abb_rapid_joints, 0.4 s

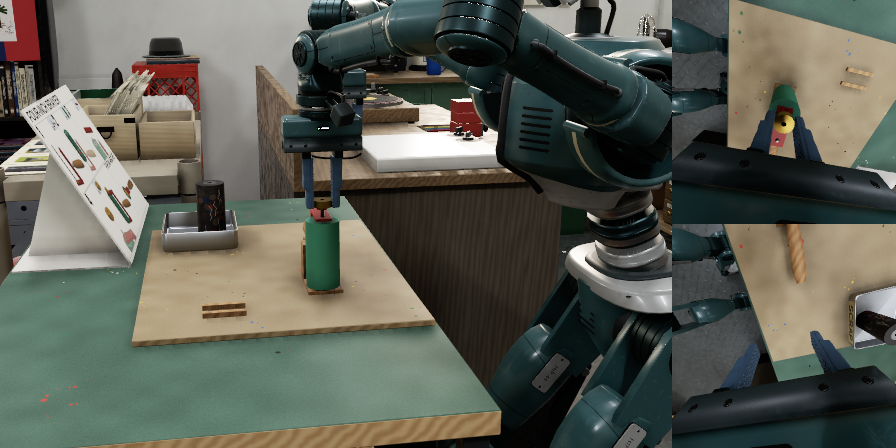R joints 121 44 -104 111 -66 91 -26, 402 -169 192, 0 0 -100, 100 0 0, 72. L joints 118 23 -111 95 -65 80 155, 453 72 148, 0 0 -100, 100 0 0, 26. Torso joints 355. Base. Camera 606 1238 427, -14 -96 -26, -99 15 -1
T_ROB_R: MoveAbsJ [121.3,44.1,-103.5,110.6,-66.0,90.6,-26.0], vmax, fine, tool0;
T_ROB_R: g_MoveTo 71.7;
T_ROB_L: MoveAbsJ [118.4,22.8,-111.3,95.1,-64.5,79.5,154.8], vmax, fine, tool0;
T_ROB_L: g_MoveTo 26.3;
Set_torso [355.1];
Set_base [0.0,0.0,0.0];

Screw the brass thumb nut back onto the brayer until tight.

T_ROB_L: MoveAbsJ [117.7,22.7,-111.7,95.4,-65.2,78.8,155.1], vmax, fine, tool0;
T_ROB_L: g_MoveTo 15.9;
Set_base [0.0,-0.1,0.0];
